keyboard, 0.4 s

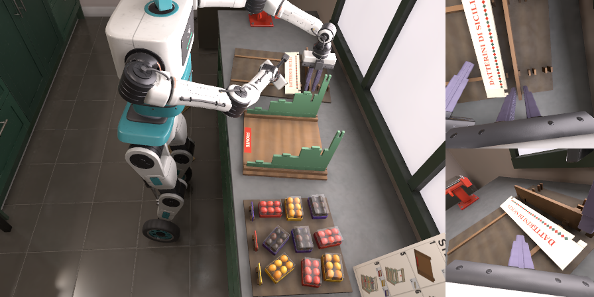R 299 970 1178, 35 64 68, 62 39 -68, 0. L 420 943 1082, -1 100 -6, 99 0 -12, 20. Base. Camera 1816, 3 79 61, 100 -4 0

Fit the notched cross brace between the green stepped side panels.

L> a1 f15 s6
